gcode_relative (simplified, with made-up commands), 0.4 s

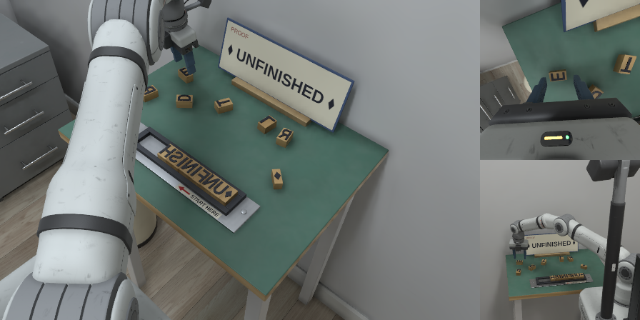R 659 479 56, 17 -4 -99, -20 -98 0, 54. Camera 36 -217 745, 52 41 -75, 66 -75 5

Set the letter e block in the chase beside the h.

G91 G1 X2.8 Y1.8 Z-4.3 A0.1 B-0.1 C0.7 S53.8
